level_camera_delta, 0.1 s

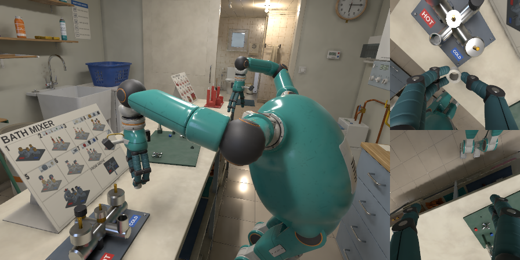R 246 300 1287, 0 100 1, -57 1 -82, 126, tips 0 -75 146, 12 74 147, -12 74 147. L -146 350 590, 3 100 -2, -56 3 83, 19, tips 0 18 145, 12 -17 147, -12 -18 146. Base. Camera 501, 1 33 95, 100 -5 0

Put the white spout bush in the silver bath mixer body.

R500500500 L497506451499490500485t500484494i500514495m500511496 B500500500
